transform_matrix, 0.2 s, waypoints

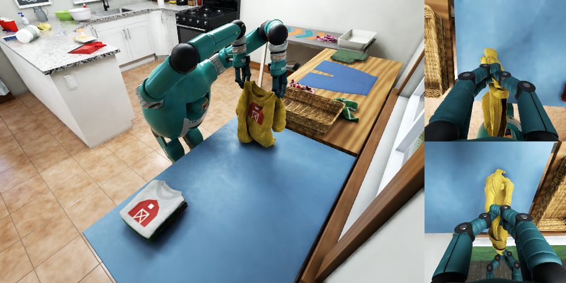R 367 102 1115, 22 1 -97, -6 100 0, 0, tips 0 -4 146, 12 -1 145, -12 4 148. L 540 125 1118, 22 2 -98, 7 -100 0, 0, tips 0 3 145, 12 1 146, -12 -6 147. Base. Camera 886 -658 1574, -52 54 -66, 73 68 -3
right matrix: -0.973 -0.058 0.223 0.367 -0.057 0.998 0.008 0.102 -0.223 -0.005 -0.975 1.115; gripper: 0.000; thumb: 0.000 -0.004 0.146; index: 0.012 -0.001 0.145; middle: -0.012 0.004 0.148
left matrix: 0.973 0.070 0.218 0.540 0.067 -0.998 0.019 0.125 0.219 -0.004 -0.976 1.118; gripper: 0.000; thumb: 0.000 0.003 0.145; index: 0.012 0.001 0.146; middle: -0.012 -0.006 0.147
base: 0.000 0.000 0.000

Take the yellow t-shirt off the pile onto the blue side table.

right matrix: -0.979 -0.058 0.196 0.367 -0.058 0.998 0.004 0.077 -0.196 -0.007 -0.981 1.095; thumb: 0.000 0.021 0.130; index: 0.012 -0.018 0.136; middle: -0.012 -0.020 0.135
left matrix: 0.978 0.061 0.200 0.540 0.060 -0.998 0.012 0.100 0.201 0.000 -0.980 1.098; thumb: 0.000 -0.022 0.129; index: 0.012 0.019 0.135; middle: -0.012 0.016 0.135
